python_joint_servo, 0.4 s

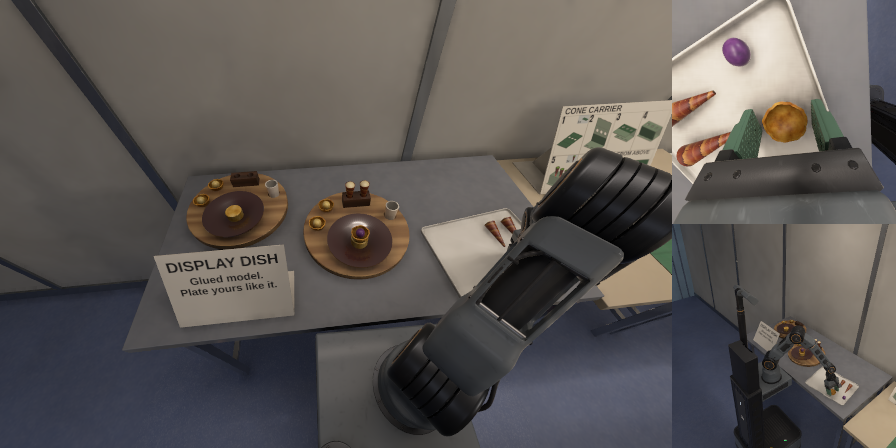R joints 51 29 112 -29 27 -112, 322 -393 31, -2 -33 -94, -100 7 -1, 62. Torso joints 509. Base. Head -4 52. Camera 15 160 650, 61 -5 -79, -8 -100 0
arm.servo_j([0.893, 0.510, 1.954, -0.513, 0.474, -1.954])
arm.gripper.move(0.062)
torso.move(0.509)
base.move(0.000, 0.000, 0.000)
head.move(-0.077, 0.906)

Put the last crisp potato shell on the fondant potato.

arm.servo_j([0.896, 0.520, 1.952, -0.521, 0.466, -1.947])
arm.gripper.move(0.054)
